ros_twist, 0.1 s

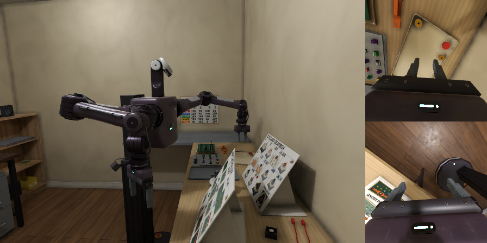R 161 -464 146, 0 0 -100, -84 55 0, 110. L 498 572 124, 0 0 -100, 95 32 0, 36. Base. Camera 536 -1143 545, -28 95 -15, 96 28 -3

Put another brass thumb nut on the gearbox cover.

right_twist: {linear: {x: 0.003, y: -0.014, z: -0.008}, angular: {x: 0.00, y: 0.00, z: 0.00}}
right_gripper: {position: 0.110}
left_twist: {linear: {x: 0.003, y: -0.014, z: 0.007}, angular: {x: 0.00, y: 0.00, z: 0.00}}
left_gripper: {position: 0.036}
cmd_vel: {linear: {x: -0.013, y: 0.049}, angular: {z: -0.09}}
